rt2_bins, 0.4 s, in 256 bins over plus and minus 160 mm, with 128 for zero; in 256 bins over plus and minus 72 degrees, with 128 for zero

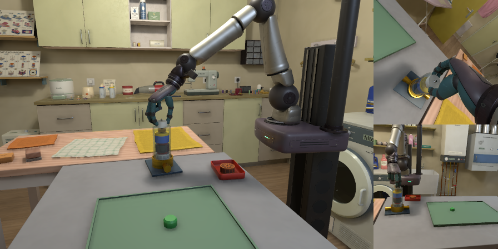R 560 70 1002, 0 1 -100, 92 38 0, 32, tips 15 21 124, 23 68 125, 7 68 125, -10 43 56, -22 42 51. Base. Camera 549 941 1187, -9 -97 -22, -100 10 0

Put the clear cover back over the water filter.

0 128 128 128 128 128 128 210 128 128 128 128 128 128 128 128 128 128 128 128 128 128 128 128 128 128
